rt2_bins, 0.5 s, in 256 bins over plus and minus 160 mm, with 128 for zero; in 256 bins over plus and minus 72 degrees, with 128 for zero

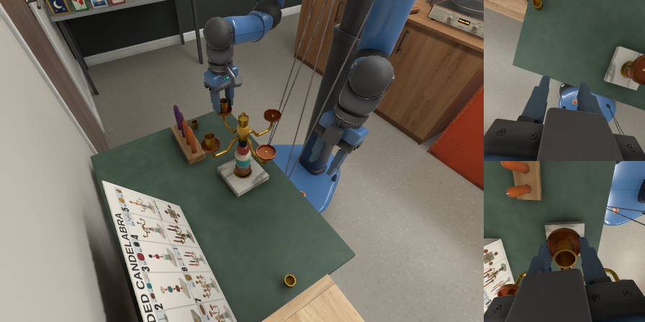R 491 36 1001, 0 0 -100, -98 -20 0, 43. L 404 402 1032, 26 4 -97, 17 -98 0, 43. Base. Camera 783 640 1519, -33 -55 -77, -86 51 0

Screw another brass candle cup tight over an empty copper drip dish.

0 132 117 152 125 127 137 138 128 128 128 128 128 128 138 128 128 128
